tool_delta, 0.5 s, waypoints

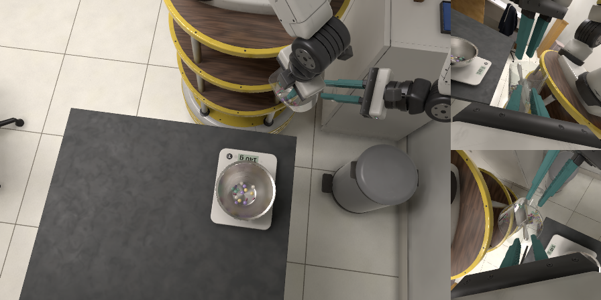R 160 786 380, -2 99 17, 50 16 -85, 28. L 267 821 391, -79 52 33, 21 -26 94, 22. Camera 1745, 1 96 27, 100 -1 0

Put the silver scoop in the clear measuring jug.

R438501442500500500535 L514484488503503500478
